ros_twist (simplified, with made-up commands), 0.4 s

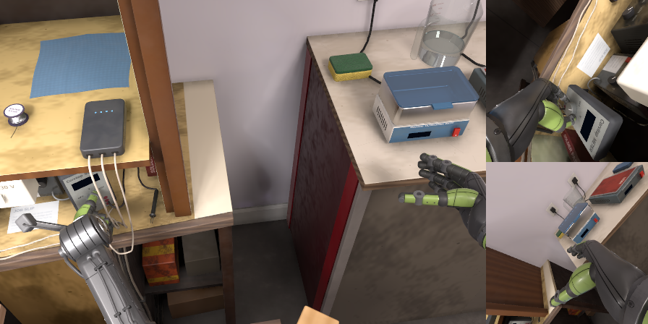R 476 -10 263, 62 76 -19, 74 -65 -20, 96, tips 15 -12 123, 21 106 124, 4 106 125, -13 107 122, -28 104 102. L 656 574 62, 97 -10 -21, 16 -35 92, 14, tips 15 -27 124, 15 -68 125, 6 -44 64, -10 -41 57, -22 -41 52. Camera 45 336 858, 65 -9 -76, -14 -99 0

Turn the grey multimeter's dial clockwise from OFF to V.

right_twist: {linear: {x: 0.000, y: 0.000, z: 0.000}, angular: {x: 0.00, y: 0.00, z: 0.00}}
right_gripper: {position: 0.096}
right_thumb: {thumb_x: 0.000, thumb_y: 0.000, thumb_z: 0.000}
right_index: {index_x: 0.000, index_y: 0.000, index_z: 0.000}
right_middle: {middle_x: 0.000, middle_y: 0.000, middle_z: 0.000}
right_ring: {ring_x: 0.000, ring_y: 0.000, ring_z: 0.000}
right_little: {little_x: 0.000, little_y: 0.000, little_z: 0.000}
left_twist: {linear: {x: 0.000, y: -0.001, z: 0.004}, angular: {x: 0.64, y: 0.27, z: 0.00}}
left_gripper: {position: 0.000}
left_thumb: {thumb_x: 0.000, thumb_y: 0.000, thumb_z: 0.000}
left_index: {index_x: 0.000, index_y: 0.000, index_z: 0.000}
left_middle: {middle_x: 0.000, middle_y: 0.000, middle_z: 0.000}
left_ring: {ring_x: 0.001, ring_y: -0.003, ring_z: -0.004}
left_little: {little_x: 0.000, little_y: 0.000, little_z: 0.000}
